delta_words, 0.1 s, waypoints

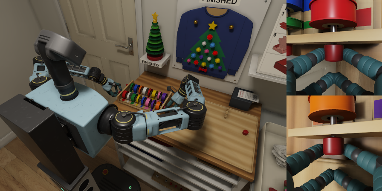R 126 766 721, -51 85 -14, 44 39 81, 18, tips 19 -18 130, 19 16 130, -19 4 127, -19 -6 127. L -207 765 902, 51 84 18, -43 44 -79, 16, tips 19 16 129, 19 -17 131, -19 -5 130, -19 5 130. Base. Camera 802, -3 66 75, 100 4 0

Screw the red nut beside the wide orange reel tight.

R left 1 up 2 away 1 tipnear 13 tipleft 7 close 13t500503499i500495498m500497498r500503498 L up 1 near 1 tipaway 13 tipright 8 close 14t499476488i500540473m500534472r500466472 B500501500
